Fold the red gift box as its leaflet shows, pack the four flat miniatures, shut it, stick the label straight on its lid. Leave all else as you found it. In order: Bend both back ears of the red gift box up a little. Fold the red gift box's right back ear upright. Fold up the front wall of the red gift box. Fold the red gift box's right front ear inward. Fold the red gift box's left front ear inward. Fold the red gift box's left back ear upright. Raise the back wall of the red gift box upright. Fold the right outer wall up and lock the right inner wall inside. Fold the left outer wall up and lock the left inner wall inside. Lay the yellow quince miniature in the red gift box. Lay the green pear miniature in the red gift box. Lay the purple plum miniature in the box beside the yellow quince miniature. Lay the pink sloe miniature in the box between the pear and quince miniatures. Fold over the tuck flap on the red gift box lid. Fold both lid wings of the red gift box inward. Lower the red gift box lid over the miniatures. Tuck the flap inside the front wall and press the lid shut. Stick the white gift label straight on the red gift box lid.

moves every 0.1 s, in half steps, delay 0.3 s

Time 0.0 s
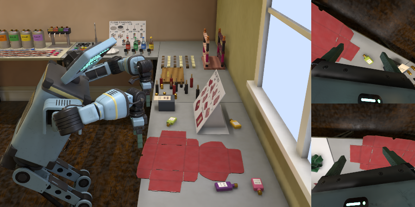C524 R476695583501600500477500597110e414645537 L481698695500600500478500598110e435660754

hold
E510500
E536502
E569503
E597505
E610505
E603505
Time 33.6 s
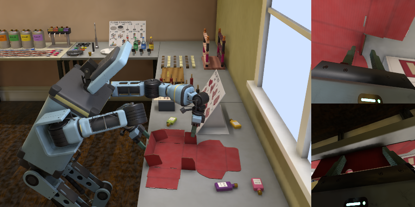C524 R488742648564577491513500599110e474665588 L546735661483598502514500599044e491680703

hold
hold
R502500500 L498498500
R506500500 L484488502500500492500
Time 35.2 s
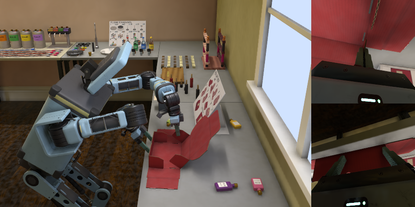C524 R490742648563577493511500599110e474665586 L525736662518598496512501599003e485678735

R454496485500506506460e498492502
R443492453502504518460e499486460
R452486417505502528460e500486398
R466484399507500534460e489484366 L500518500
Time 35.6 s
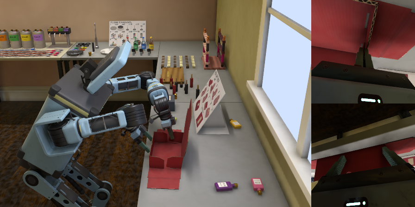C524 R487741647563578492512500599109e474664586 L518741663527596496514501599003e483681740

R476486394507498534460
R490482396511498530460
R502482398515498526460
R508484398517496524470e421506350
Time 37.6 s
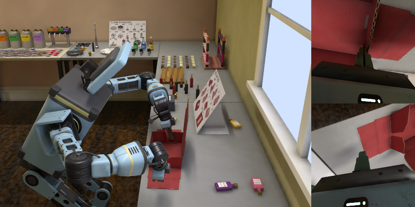C524 R502729554506591542512457590000e428674502 L518742663526597496514500599002e483681739

hold
hold
R504502500
hold
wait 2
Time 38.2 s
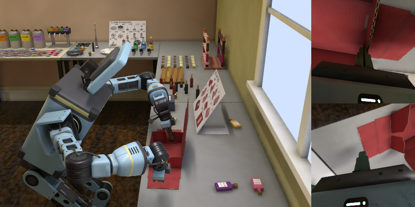C524 R502729554506591542512458590000e428674502 L518742663526597496514500599002e483681739

L500518502500500498500
L500518502500500492500
L498516500500500492500
L500514500498500494500
R510506502500496500500 L500512502488500498500
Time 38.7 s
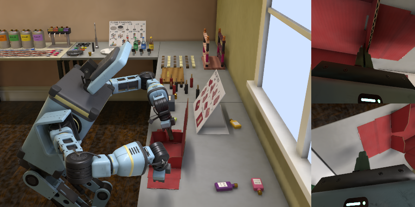C524 R503729554506591542512458590000e429674502 L518742663528596496514500599002e483682740

R516510506500492500500 L502510506476500503500
R514514512500492502500 L502508508468500505500
R510512516 L502508508468500507500
R507508532 L502508506478500504500
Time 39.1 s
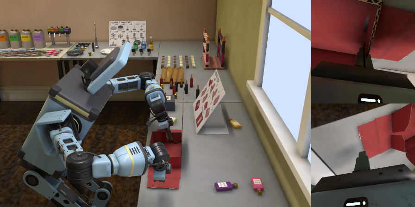C524 R503730554506591542511458590000e429674503 L517743663534594492514503599002e481683743

R505504546e520490512
R505500548 L502506500508498502500
R505494546 L500506496522498502500e525482467
R505492544 L500508494530500499500
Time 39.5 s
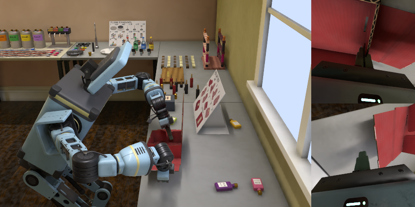C524 R506732559503591542508458590000e434675505 L517743665532590472514525596002e474687753

R503490546500500498500 L500510488530502499500
R503480546496500498500 L500510490520502502500
R505466542492500498500 L500510494508504504500
R505460542488500498500 L500510496502504504500
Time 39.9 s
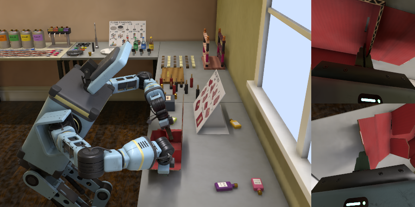C524 R507731570503591542508458590000e439672509 L517743664534593489513507599002e481683743

R505462542486500500500
R505468544482500502500
R505472546478500504522
R505478548472500505500e545452563 L500510498
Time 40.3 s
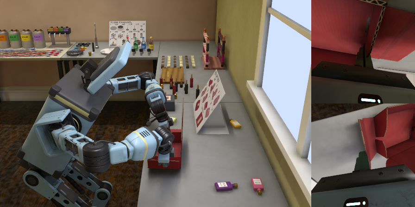C524 R507723579505593535508464593000e445666514 L517743664534594496513500599002e482682741

R505484550470500503538
R505492550468500501500
R505502544470500497528
R505516536480500482500
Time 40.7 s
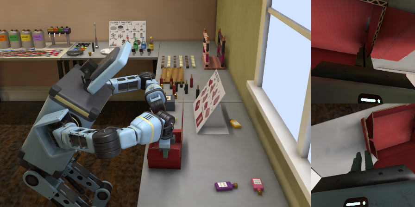C524 R508718588502598520508480598019e452659524 L517743664534594496513500599002e482682741

R505530528491500468512
R503544524497500464500e498492502
R502552522497500462500
R500556520497498464500
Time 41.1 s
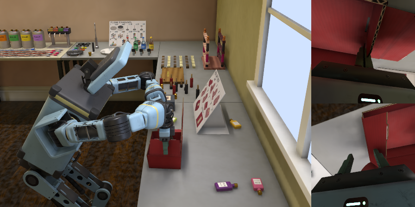C524 R509718599511599498509501600067e460652537 L517743664534594495513500599002e482682741

R500556516497498466500
R500556506497498466500
R498556496499500468486
R498550490500500478500e510530500
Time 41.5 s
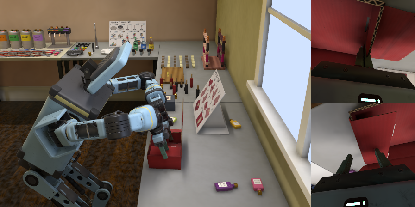C524 R510729604538592496509500600067e461653539 L517743664534594495513500599002e482682741

R500542486498500490500e506520496
R500526492498500496500
R500510496
R502502498500500500500
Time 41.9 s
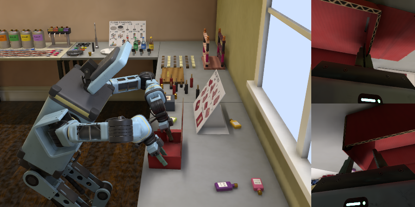C524 R510740603556582495508500600054e464659539 L517743664534594495513500599002e482682741

R502502498500500500488
hold
R500500498
hold
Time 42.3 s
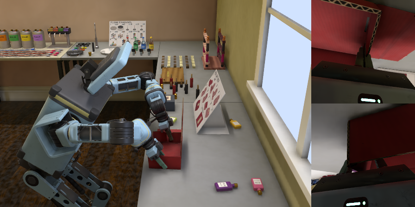C524 R509742602557582495508500600054e464660539 L517743664534594495514500599002e482682741

hold
R502500494
R502500490500500500460
R500500488500500500460
R498502486498500502466
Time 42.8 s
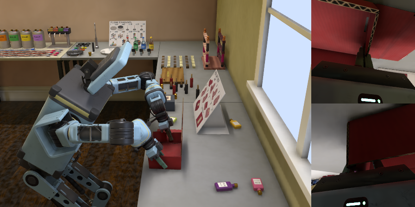C524 R509742602557582495509500600042e463660539 L517743663534594495514500599002e482682741

hold
hold
hold
hold
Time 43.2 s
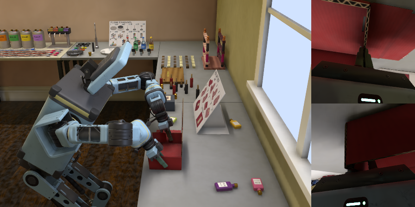C524 R510742601558582497508498600018e462660537 L517743663534594494516501599002e482682741

hold
R500512498
R500522496
R502532494500498500500
R502540492 L504510506500496502512
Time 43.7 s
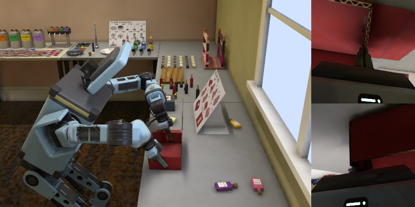C524 R509742600557582495508500600009e462660537 L517743663534594494515501599002e482682741

R502540492
hold
hold
R502538492498500502515
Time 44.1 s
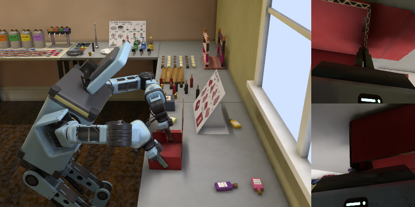C524 R510742600558581496508500600009e462661537 L517744663534594494515500599012e482683741

R502540490492504502500 L504500498
R504536488486508500500e521512534 L504496498
R504534486484512498500e523512540 L502470498
R506536488484512496500e523516538 L502442500
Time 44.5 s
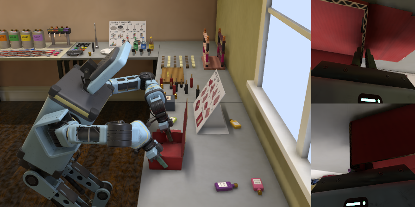C524 R509743600556582495508501600023e463661538 L517744664533594495514501599014e482683741

R506538492 L504420502500500502500
R508544494 L504416508498500506500
L501442526492500516500
R508540494 L499472544485498524500
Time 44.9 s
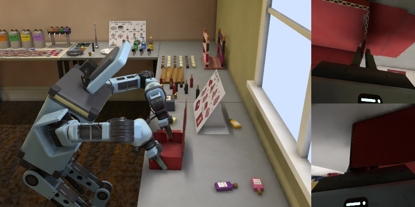C524 R509743598553583485513509599026e465659542 L517737663533594495514501599014e482679741

R508528496498502492500 L501490552483498528500
R508516500506496492500 L499496554483498530486
R508504502510494492500 L497498556481498530500
R508494502510492490476 L497500564481500526500
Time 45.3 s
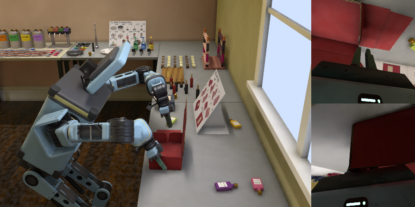C524 R509744598553584486512508599024e464660541 L516723670521597487512510599014e476675750

L500510576482500518500
R504500500502498494500 L502520586482500510500e443514555
L504528592482500504500
L506530588484500502500
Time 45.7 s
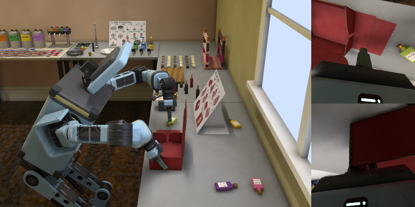C524 R509743599555583495508501600017e462661537 L515723682502597475508525596000e470678759

L506526574488500502500
R500502500 L503520556490500500500
R500502498510500498500 L501516530
R500502496524500497500 L500514504
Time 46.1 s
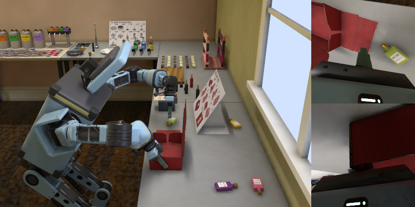C524 R510742599557582496507500600009e462660536 L516728701497592462507538592000e457682770

R500502494534500497500 L502512488
R500502494534500495500e463526443 L500512480
R500500496524500495500 L497510466e514500492
R500500498510500498500 L497504454
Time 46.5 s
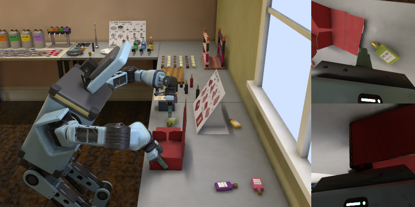C524 R510742598557582505507488599009e457664528 L516732708497591458507542590000e453684773

R500500502492500498500 L497496450
R500502506478500500500 L495496454
R502502508470500501500 L497492456
R502502510470500501500 L497490452
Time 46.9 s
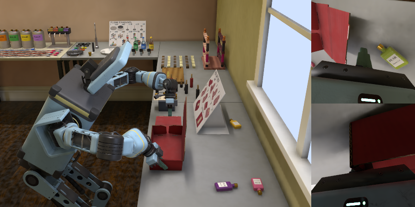C524 R510742597559579517507475596009e454666523 L516733702497591458507542590000e456684771

R502502510482498498500 L497480454502500498500
R502502506494498498500 L497466458506500496500
L497460458512500496500
R502502504500500498500 L497462456516500498500e537470465
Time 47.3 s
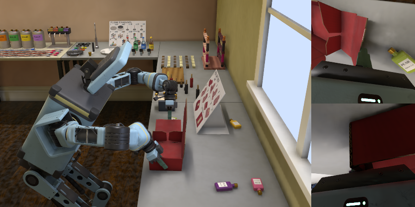C524 R510742598556583496508499600009e462661535 L515731691497591459507542591000e461683767

L497466452520500502500
L497470452522500504522
L497476450526500499500
L497484448530500497540
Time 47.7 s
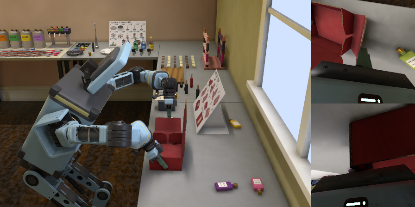C524 R510742599556583495508501600009e462661536 L515723682499595468507532594000e470677759

L497492450532500495500
L497502454530500491529
L497516462518498480500
L497530470503498468512
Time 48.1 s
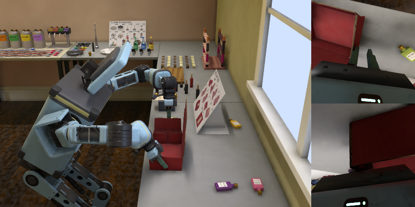C524 R510743599556583495508501600009e462661536 L514718671500599488507512599039e480671743

L500544478497500464500
Re502502502 L500550480497500464500e502512502
L500556482497500464500
L500558484497502464497
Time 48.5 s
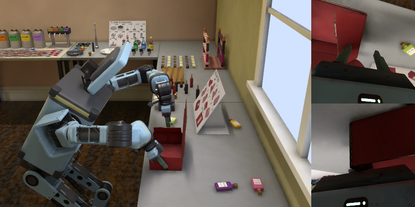C524 R510742599556582496507500600009e462661536 L513722663518598499507500600069e483671738

L500556494497502466500
L500554504497500468487
L500550512500500478500
L500542514502500488500
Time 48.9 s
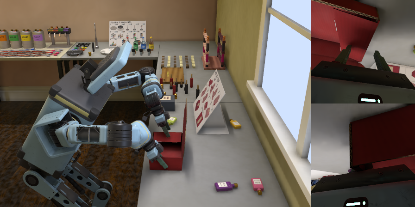C524 R510742599556582496507500600009e462661536 L513732659542591497507500600066e484674737

L500526510
hold
L502502504
L502502502500500500488
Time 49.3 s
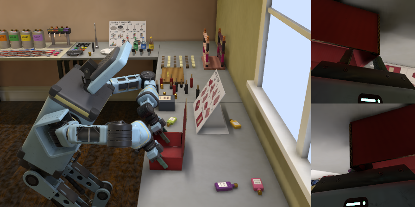C524 R510742599556582496507500600009e462661536 L513742660557582495507500600054e483681738

L502502502
hold
hold
hold
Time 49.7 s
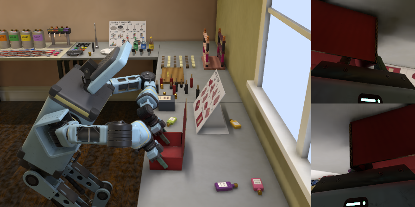C524 R510742599557582496507500600009e462661536 L513743661558582495507500600054e483682739

L502500506
L502500510502500500460
L502500514502500500460
L504502522502496500470
hold
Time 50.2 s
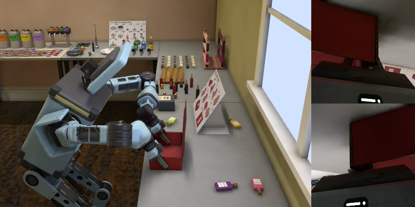C524 R510742599557582496507500600009e462661536 L513743661557582495508501600043e483682739

hold
L502504508502500500500
hold
hold
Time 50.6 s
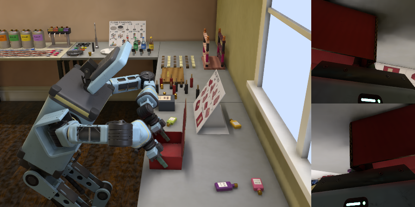C524 R510742600557582496507500600009e463661537 L513743662557582495507501600009e482682740

L504514508
L504522508
R502502490 L504532508
L504540508
L504542508
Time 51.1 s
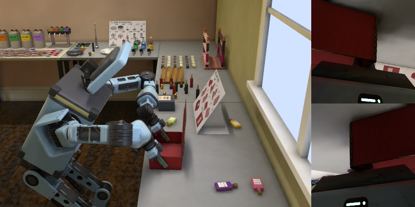C524 R510742600557582496507500600009e463661537 L513743662557582496508500600009e483682740

L504540510502496502515
L504540512508492502500
L506536514514490498500
L508536512516488494500
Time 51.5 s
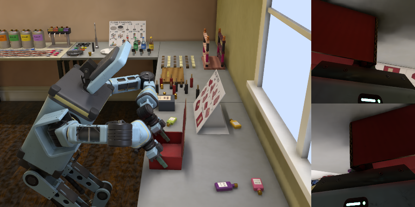C524 R509742600557582496508500600009e463661537 L513744662557582496507500600017e483682740

R504502490500500498523 L508536510516488494500e515510466
L508540506
L508546506
L508546506508492494500
